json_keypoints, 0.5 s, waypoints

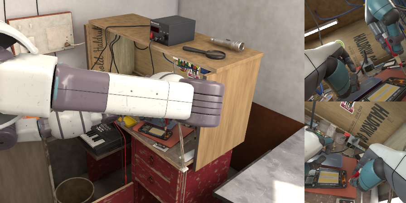R 745 -20 863, 6 4 -100, 100 -6 6, 0, tips 22 44 153, 25 70 155, 9 56 79. L 793 98 831, 71 -25 -65, -66 5 -75, 0, tips 24 -45 133, 27 -72 135, 9 -54 93. Base. Camera -74 -853 1592, 58 66 -47, 76 -65 3
{"right": {"points": [737.9, -25.5, 982.7, 735.2, -19.7, 862.4, 755.1, -21.0, 863.6], "thumb": [21.8, 43.9, 152.9], "index": [24.5, 70.1, 154.9], "middle": [8.8, 55.7, 78.8]}, "left": {"points": [707.2, 128.3, 909.1, 786.3, 99.0, 823.2, 799.6, 98.0, 838.1], "thumb": [24.1, -45.0, 133.3], "index": [26.9, -71.7, 135.5], "middle": [8.6, -54.3, 92.9]}, "base": [0.0, 0.0, 0.000]}

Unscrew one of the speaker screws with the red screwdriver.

{"right": {"points": [734.1, -14.5, 981.6, 736.2, -11.7, 861.2, 748.1, -27.7, 862.7], "thumb": [22.9, 56.9, 148.9], "index": [26.3, 55.8, 150.0], "middle": [8.8, 55.7, 78.7]}, "left": {"points": [707.2, 128.8, 908.6, 786.3, 99.4, 822.7, 799.6, 98.5, 837.6], "thumb": [23.7, -44.6, 133.5], "index": [26.7, -71.9, 135.6], "middle": [8.3, -54.4, 92.4]}, "base": [0.0, 0.1, 0.000]}
